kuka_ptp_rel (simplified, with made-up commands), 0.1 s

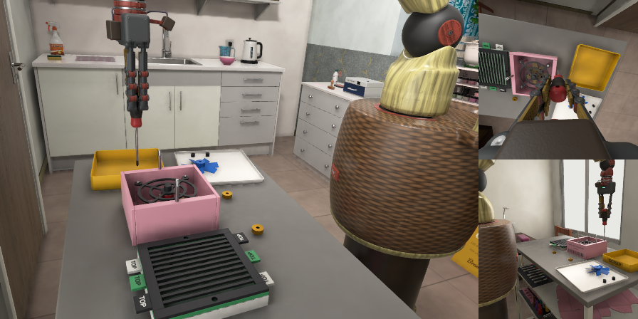R joints -7 33 19 73 0 55 -26, 720 85 257, 0 0 -100, 54 -84 0, 29. Torso joints 366. Camera 510 848 434, -4 -93 -37, -100 2 7

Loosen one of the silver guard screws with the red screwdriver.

PTP_REL {A1 -0.03, A2 -0.17, A3 -0.03, A4 0.00, A5 0.24, A6 0.12, A7 11.56}
GRIP(20.5)
